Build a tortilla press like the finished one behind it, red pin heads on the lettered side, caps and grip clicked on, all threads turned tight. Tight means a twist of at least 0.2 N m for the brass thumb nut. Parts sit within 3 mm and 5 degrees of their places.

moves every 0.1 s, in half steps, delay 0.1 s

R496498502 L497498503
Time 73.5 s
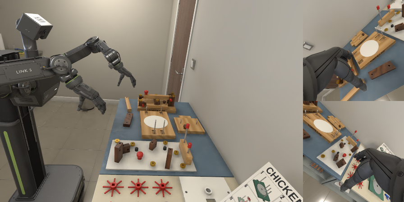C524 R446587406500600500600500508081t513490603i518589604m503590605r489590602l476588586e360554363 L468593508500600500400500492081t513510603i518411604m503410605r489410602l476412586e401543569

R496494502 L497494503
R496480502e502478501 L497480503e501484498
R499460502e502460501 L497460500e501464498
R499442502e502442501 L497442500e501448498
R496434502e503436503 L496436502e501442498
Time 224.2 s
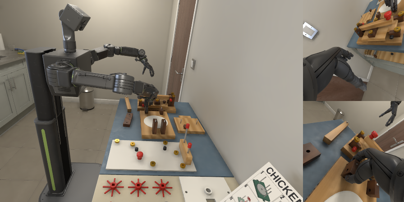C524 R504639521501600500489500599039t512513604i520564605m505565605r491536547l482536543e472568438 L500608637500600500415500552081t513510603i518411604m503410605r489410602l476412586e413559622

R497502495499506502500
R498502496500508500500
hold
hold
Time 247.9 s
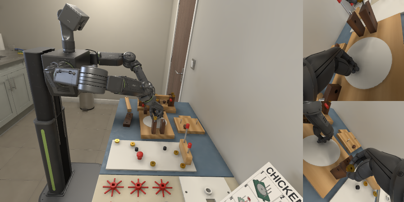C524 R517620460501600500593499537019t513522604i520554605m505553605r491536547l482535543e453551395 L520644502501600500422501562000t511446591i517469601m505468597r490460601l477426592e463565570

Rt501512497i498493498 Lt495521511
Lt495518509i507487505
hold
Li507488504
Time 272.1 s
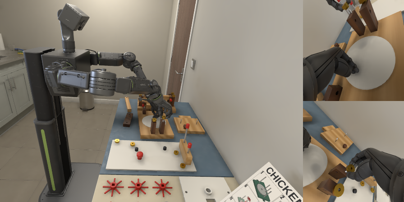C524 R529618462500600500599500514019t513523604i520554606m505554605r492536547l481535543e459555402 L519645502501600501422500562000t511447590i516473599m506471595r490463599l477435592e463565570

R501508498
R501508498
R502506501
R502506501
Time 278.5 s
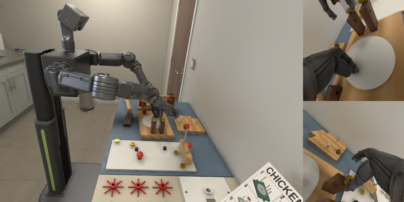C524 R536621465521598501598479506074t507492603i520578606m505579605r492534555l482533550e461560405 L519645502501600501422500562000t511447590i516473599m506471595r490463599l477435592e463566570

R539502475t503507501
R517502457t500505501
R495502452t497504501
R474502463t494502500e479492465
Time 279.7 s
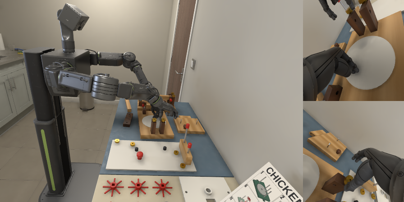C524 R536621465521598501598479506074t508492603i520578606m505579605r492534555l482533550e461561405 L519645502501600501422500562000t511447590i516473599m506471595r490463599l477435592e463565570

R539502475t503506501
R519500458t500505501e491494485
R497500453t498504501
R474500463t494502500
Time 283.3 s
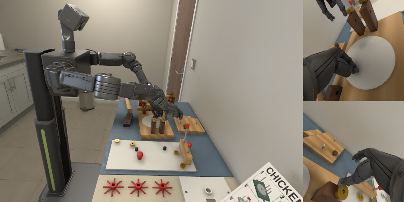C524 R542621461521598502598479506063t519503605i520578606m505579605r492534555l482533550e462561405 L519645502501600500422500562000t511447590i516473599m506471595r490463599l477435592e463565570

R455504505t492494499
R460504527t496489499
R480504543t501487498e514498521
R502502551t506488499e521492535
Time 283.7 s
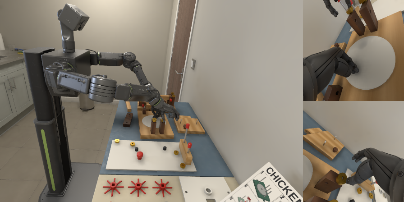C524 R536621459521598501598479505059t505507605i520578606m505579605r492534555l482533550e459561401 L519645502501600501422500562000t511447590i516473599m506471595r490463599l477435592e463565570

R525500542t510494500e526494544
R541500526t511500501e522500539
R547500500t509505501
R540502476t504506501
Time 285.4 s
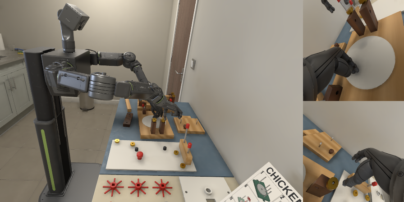C524 R540616457521598501598479506061t512502605i520576606m505576605r492534555l482533550e459559401 L519645502500600501422500562000t511447590i516472599m506471595r490462600l477435592e463565570

R424510464498488509500t500507500i500495500m501497500e454494442 L497424523
R388540447497482513500t500504500m500498500l500500499e437504425 L490388544
R366558440496480515500t500500499i500498500m500497500l501500500 L482366566t497521511i504489504
R359566436497478516500t500499500i500499500m500498500l501500500 L479360586e449424582
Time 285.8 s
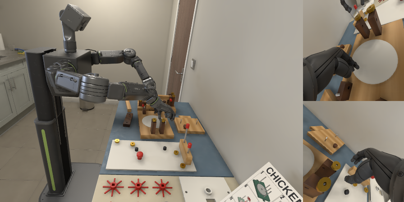C524 R528618451516599501598484513045t512511605i520568606m505568605r492534555l482533550e452558393 L519633506500600500422500562000t510455594i519461605m501457603r489458602l477435592e461559575

R360570437496478517500t500505499i499496499m500497499 L481358599e439428584
R364572438496478517500t500502500i500498500m500498500 L481366609499500502500t500513503i500498501m497497500l500502500
R368570441496478517500t500503500i500498500m500498500 L480382623t501507502i499500500m498500500l500505500
R382566448497482516500t501508499i500496499m500495499r500500498l500500499 L476412640t501504502i498501500m499501500l500505500
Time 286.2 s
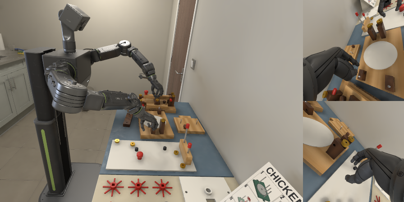C524 R505630440507600501597493525039t513513604i520565605m505565605r492534555l483533550e437562379 L517610522501600500421501562006t509472602i521455607m500452604r489458602l477436592e452547589

R405564458498484512500t500501500i500499500m501500500r499500500l499500500 L473444656t501501501m500502500l500505500e414510595
R433558471498490509500i500501500m500501500 L473474669t502500501i499501499m501503500l500505500e412522588
R461548484r500500501 L472490673500498503500t502499501i499501499m501503500l500505500e411528580
R482534493 L472500676t502493498i499507498m502501499l500507500e413538571
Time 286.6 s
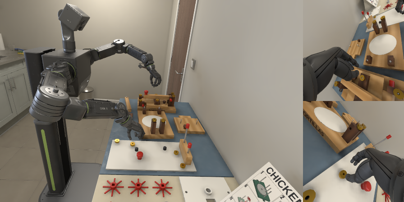C524 R490640434501600500594499533036t513515604i520564605m505564605r491534555l482533550e424566373 L513601547501600500421501562007t511475603i519456606m501454605r489458602l477442592e438546605

Rl501500500 L472500676t504474488i498517492m502505496l500511500e417538561
Re502508501 L471500675t507461474i496525485m502510493l500511500e423538550
L469500676i498522486m502510495e431532540
R497500500 L469500674t506478486i500516490m501506498e442528530
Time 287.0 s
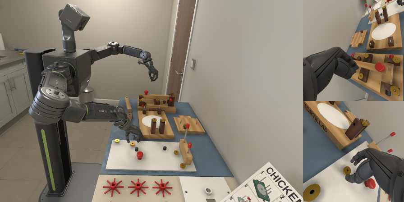C524 R489643433500600500594500533037t513515604i520565605m505564605r492534555l482533550e423568372 L510601576500600499421500561000t510459598i517466602m502458602r489458602l476454592e424552616

L471500675500498500500t504489494i500507496m502505498e451522522
L472502671t503497499i500503498m502503499
L473500666t500513508i503489504m501500502
L475500650
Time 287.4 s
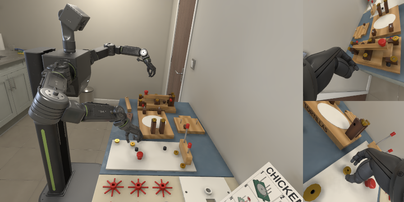C524 R489643434500600500594500533037t513515604i520565605m505564605r492534555l482533550e423569372 L506601604500600499420501560000t510457597i516467601m502457604r489458602l477456592e415557621

L477500629t500512507i504489505
L481500599t499510505
L487500570
L491498542t498510504i502495502
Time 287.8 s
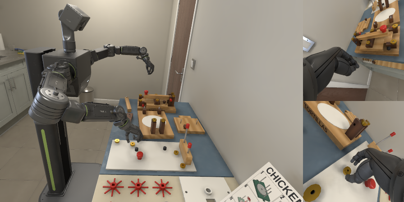C524 R489643434500600500594500533037t513515604i520565605m505564605r492534555l482533550e423569372 L503601625500600498420501560000t511457600i519460604m502457606r489458602l477456592e414559622

Lt498509503
hold
Lt498510502i501498501m501502499
Lt498505500i499501499
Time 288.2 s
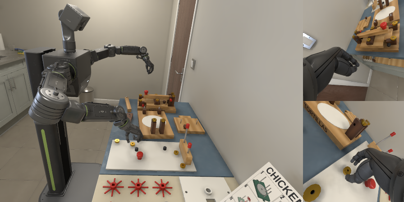C524 R489643434500600500594500533037t513515604i520565605m505564605r492534555l482533550e423569372 L502601629500600499420500560000t511463602i521455606m502457605r489458602l477456592e415559621

Li499503499m501502499
Lt501483491i497512494m501506496
Lt504467478i497520489m501511493
R497498497 Lt505465473i496520488m501513492
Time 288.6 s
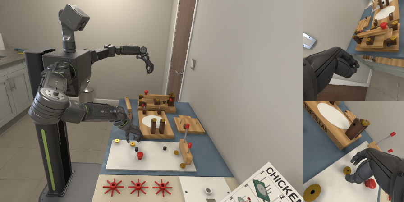C524 R489643434500600500594500533037t513515604i520565605m505564605r492534555l482533550e423569372 L502601629500600499420500560000t511461600i520463603m503458605r489458602l477456592e415559621

L498498496t502475482i498511493m501512493
Lt500484489i501508496m500510495
R496498499 Lt499493495i502502500m500508496
Lt499502501i504498502m502505498
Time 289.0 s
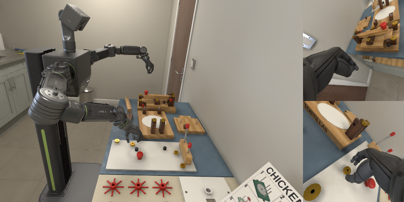C524 R489643433500600500594500533037t513515604i520565605m505564605r492534555l482533550e423569372 L502601628500600499420500560000t509455597i516466601m501457605r489458602l477456592e415559621

Lt498510505i504494503m502503499
Lt497512505i501493502m502502499
R498502499t500503500i500497500m500498500 Lt496510504
R498512499t500505500i500495500m500496500 Li500497501
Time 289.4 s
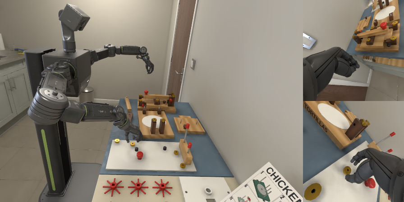C524 R489643433500600500594500533037t513515604i520564605m505564605r492534555l482533550e422569372 L502601628500600499420500560000t511459599i520460604m503458605r489458602l477456592e415559621

R498524499m500496500
R497528500502498501500t500504500i500495500m500496500
R498524499t500503500i500495500m500496500
Rt500503500i500495500m500496500
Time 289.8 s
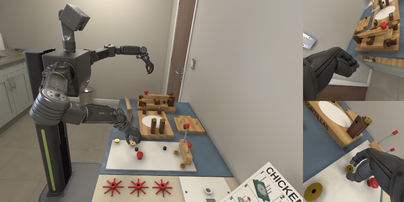C524 R489646433500600500594500534027t513520604i520558605m505559605r492534555l482533550e424569373 L502601628500600499420500560000t511459600i520458605m503458605r489458602l477456592e415559621

R498506499t500503500i500495500m500496500
Rt500504500i500495500m500496500
Rt500499500i499500500m500496500
Rt500502500i500499500m500499500
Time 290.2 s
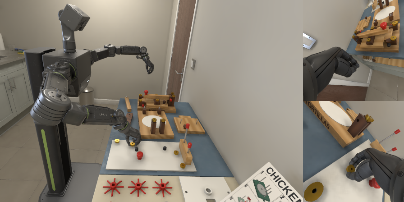C524 R489648433500600500594500534021t513521605i520554606m505555605r492534555l482533550e424570373 L502601628500600499420500560000t511459600i520458605m503458605r489458602l477456592e415559621

Rt501508498i499496499m500498499r500500499l500500499
Rt501514497i499493498m500497498r500500497l500500498
Rt501510498i499495499 Li501499500
Rt500510498i499494499m500496499l501500498
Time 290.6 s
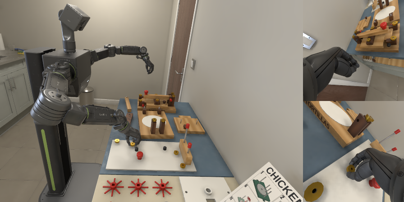C524 R489648433500600500594500534019t513523604i520553605m505555605r492534554l482533549e424570373 L502601628500600499420500560000t511459600i520458605m503458605r489458602l477456592e415559621

Rm500495499r500500498l501500498
Ri499494498r500500498
Rt501510497r500500498l500500498
R499488502t501511497m500495498r500500498l500500498 Li499501500
R501466506t501512497r500500498 Lt496505501
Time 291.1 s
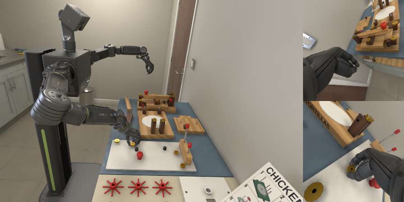C524 R489648433500600500594500534019t513523604i520553605m505554605r492534551l483533546e424570373 L502601628500600499420500560000t511462601i521457605m503459605r489458602l477456592e415559621

R508438525498502499500i500494498r500500498l500501498 Li498501500
R518414554500504500500r500501498e537472515
R529404581500506500500e567464534 Li499501500
R539402601500506500500t501514496i499493498m500494498l500501499e589458547 Lm500500499
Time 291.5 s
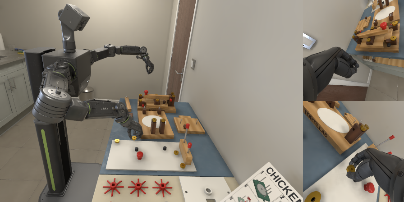C524 R491638438500600500595500533018t513523604i520553605m505554605r492534548l482534544e425568373 L502601628500600499420500560000t510464601i519458605m503459605r489458602l477456592e415559621

R544416614500506500500r499501499e605462568
R548436625500508500500e613464582 Li499501499
R550460631500508500500t502513496e618474602 Li499501499
R552478638501508498500e616482618 L498498499
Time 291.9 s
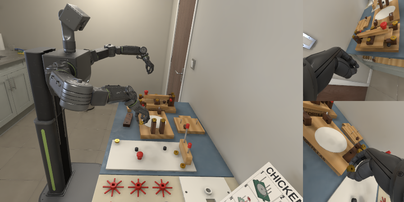C524 R499625457499600500596501529018t513523604i521553605m506555605r491535547l482535543e441561382 L502601628500600499420500560000t509465602i518459605m503458605r489458602l477456592e415559621

R553490641501508498500e607490631
R553496644501508498500e595498637 Lm500502499
R553498641501510498500e581504641
R553498641501510498500e569508647 Lt499500500
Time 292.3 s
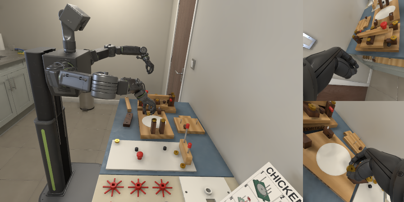C524 R508623480499600499597501524018t513523604i521553605m506554605r491535547l482535543e460559402 L502601629500600499420500560000t508466602i518459604m503458605r489458602l477456592e415559621

R553500641501508498500e554512645
R554500640501508498500e542516648
R554500640501508498500e530520653
R554498637503508497500e517520653
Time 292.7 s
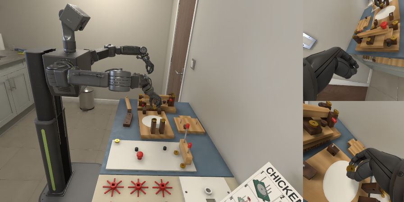C524 R518623504499600499598501519018t513523604i521553605m506554605r491535547l482535543e470560426 L502601629500600499420500560000t508466602i518459604m503458604r489458602l477456592e415559621

R548508622503508497500
R538522598501506498500
R527530568501504498500
R515534535
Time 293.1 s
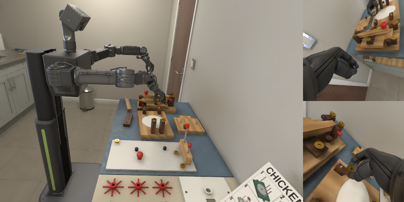C524 R525625524498600500599502515018t513523604i521553605m506554605r491535547l482535543e472564449 L502601629500600499420500560000t508466602i518459604m503458604r489458602l477456592e415559621

R508528512 Lt498499500
hold
hold
Lt498503502i500499501m501500500
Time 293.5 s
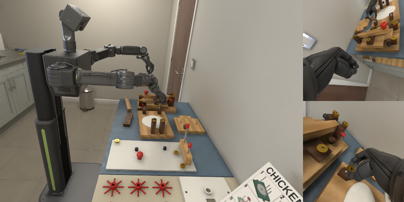C524 R527629527499600500599501514018t513523604i521553605m506554605r491535547l482535543e472568456 L502601629500600499420500560000t508466602i518459604m502458605r489458602l477456592e415559621

R497500497 Lt498502502
hold
Lt499497500m500501500
Lt500491497i499505498m500502499
Lt503472485i498516492m500508495
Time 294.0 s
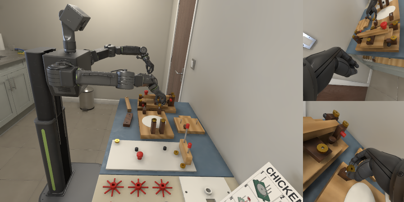C524 R527630527499600500599501514018t513523604i521553605m506554605r491535547l482535543e472568456 L502601629500600499420500560000t506468604i518458605m503457605r489458602l477456592e415559621

Lt504467479i498518490m501511494
Lt503479487i499509495m502509495
Ri498493498m499493497r500501499 Lt502492496i500498501m502509496
Lt500503501i501492504m500508496
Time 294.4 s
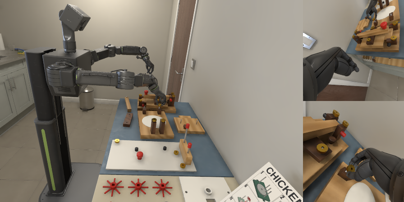C524 R527630527499600500599501514018t513523604i521553605m506554605r491535547l482535543e472568456 L502601629500600499420500560000t506456599i516472599m503452607r489458602l477456592e415559621

Lt500508504i501490505m500506498
Lt500507503
R498496496 Lt500505502m501504498
Li500499500
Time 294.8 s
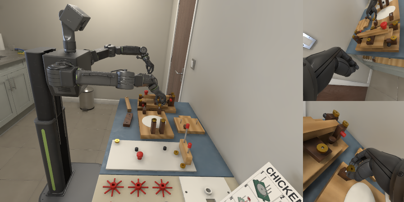C524 R527630527499600500599501514018t513523604i520553605m505554605r491536547l482535543e472568456 L502601629500600499420500560000t507462602i517461604m502455607r489458602l477456592e415559621

hold
R497498497
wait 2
R497500497
R498504499501500498500
R498506499
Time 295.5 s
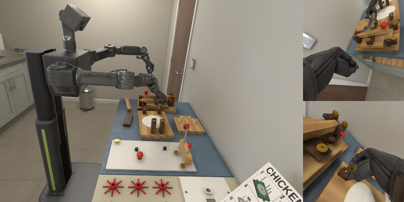C524 R527629527499600500599501514018t513523604i520553605m505554605r491536547l482535543e472568456 L502601629500600499420500560000t507462602i517461604m502455606r489458602l477456592e415559621

R498506499
R497504497
R497504497 Lt500503500
R497504497
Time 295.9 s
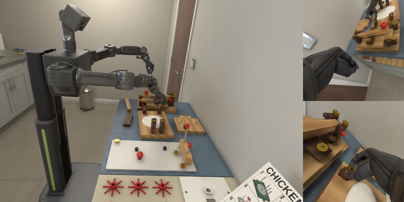C524 R527631527500600501599500514018t513523604i520553605m505554605r491536547l482535543e472569456 L502601629500600499420500560000t507462602i517461604m502455606r489458602l477456592e415559621

R497504497t500513497 Lm500502499
hold
R497504497
hold
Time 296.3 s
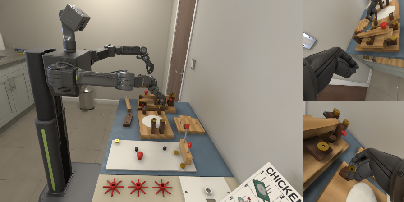C524 R527632527500600501599500514018t513523604i520553605m505554605r491536547l482535543e471569456 L502601629500600499420500560000t507463601i517462604m502456606r489458602l477456592e415559621

R497504497 Lm501502499
hold
R498504499 Lt500501501
R498504499
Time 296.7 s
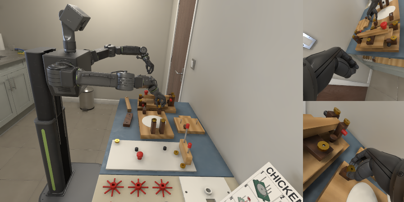C524 R527632527500600501599500514018t513523604i520553605m505554605r491536547l482535543e471570456 L502601629500600499420500560000t507464601i517462604m502456606r489458602l477456592e415559621

R497504497
R498504496
hold
Lm500503499
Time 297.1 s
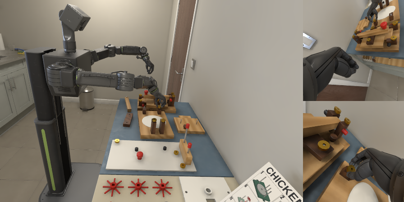C524 R527633527500600501599500514018t513523605i520552605m505554605r491536547l482535543e471570456 L502601629500600499420500560000t507463602i517461604m503456606r489458602l477456592e415559621

hold
Lm500503498
hold
Rt500510497i499495498m500496498
Rt500503499i500498499m500498499
Rt500499500i500501500m500501500
Rt500499500i500501500m500501500
R497496497t500499500i500502500m500502500
R497474497t500498500i500503500m500503500
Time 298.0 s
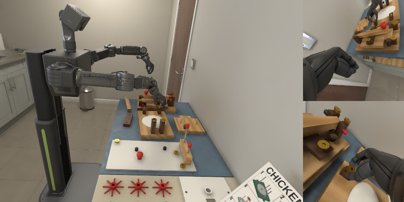C524 R527634527500600501599500514021t513521605i520554605m505555605r491536547l482535543e471571456 L502601629500600499420500560000t507463602i517461604m502456606r489458602l477456592e415559621

R497448495t500495500i500508500m500506500r500499501l500500501
R495416475500502500500t500493500i500510500m500508500l501498502e504448473 Le507498498
R491400448500504500500t500495500r500500504l500499504e506436448
R483416404500508500500r500499503l500499503e505438409
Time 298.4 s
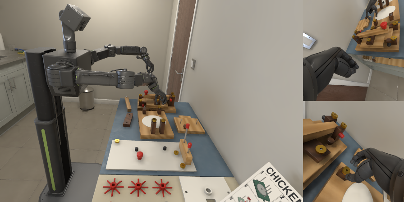C524 R527625525500600501599500514035t513515605i520563605m505562605r492535548l482533544e472567454 L502601629500600499420500560000t507463602i517461604m502456606r489458602l477456592e415559621

R478442366500510500500i500501500r500499506e499454375
R474466339500510500500m501501501l500500503e488466353
R473476328500512500500r500500504e476476349
R473480325499512502500e464482352
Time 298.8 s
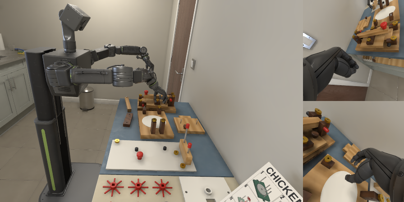C524 R524615505501600501600499509039t512514604i520565605m505565605r492534554l482533548e471558435 L502601629500600499420500560000t507463602i517461604m502456606r489458602l477456592e415559621

R474478326499512502500r500500501l501500501e451486354
R477480326499512502500e441490361
R484484327499512502500e431494369
R506492329499514502500l500500501e432504387
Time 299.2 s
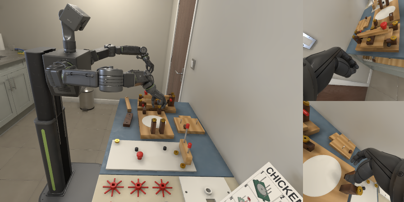C524 R520612477501600501600499502039t513514605i520565605m506565606r492534555l482533549e464555411 L502601629500600499420500560000t507463602i517461604m502456606r489458602l477456592e415559621

R530500331499514502500e438508411
R555508338499512502500
R571514344499512502500
R578518347499512502500
